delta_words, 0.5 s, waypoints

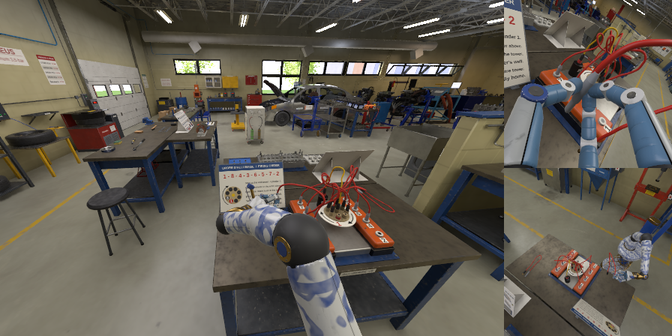R 105 450 587, 76 9 64, 64 1 -76, 5, tips 0 -16 146, 5 6 143, -6 5 143. Base. Camera 752, 0 46 89, 100 0 0

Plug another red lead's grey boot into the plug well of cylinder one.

R right 23 down 104 away 35 tipnear 4 cw 4 tipright 4 open 10t500525485i478485481m523486481 B500500500
